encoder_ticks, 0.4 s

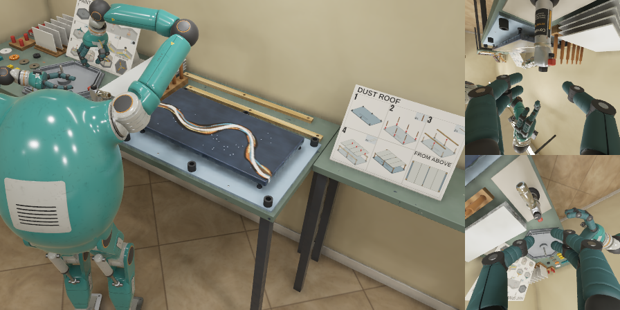R joints 127 60 -73 114 -66 74 140, 391 -9 1156, 18 33 -93, -59 79 16, 25, tips 0 -22 145, 12 21 147, -12 21 147. L joints 32 73 -19 128 -49 34 34, 393 98 1049, 19 -96 -21, 98 19 1, 63, tips 0 41 146, 12 -39 147, -12 -39 147. Torso joints 458. Base. Camera -1077 -591 2000, 76 2 -65, 6 -100 3
3492,2734,1217,3349,1292,2895,3643,25,0,-22,145,12,21,147,-12,21,147,2409,2881,1833,3501,1486,2435,2434,63,0,41,146,12,-39,147,-12,-39,147,458,0,0,2048

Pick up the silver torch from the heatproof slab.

3492,2734,1218,3349,1293,2895,3643,25,0,-22,146,12,21,147,-12,21,147,2389,2821,1783,3472,1450,2428,2378,63,0,41,146,12,-40,147,-12,-40,147,458,0,0,2048
